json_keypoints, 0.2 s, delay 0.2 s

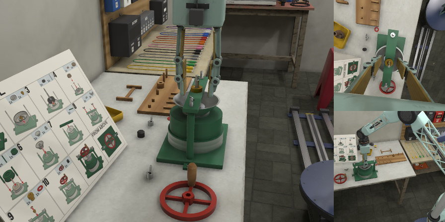R 668 585 174, 0 0 -100, -100 1 0, 60. Camera 560 1462 517, 19 -88 -43, -98 -21 -1
{"arm": {"points": [668.1, 585.3, 293.6, 708.3, 585.2, 173.6, 628.2, 585.6, 173.5]}}

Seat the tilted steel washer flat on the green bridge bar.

{"arm": {"points": [668.1, 585.3, 302.8, 708.3, 585.1, 182.9, 628.2, 585.6, 182.8]}}
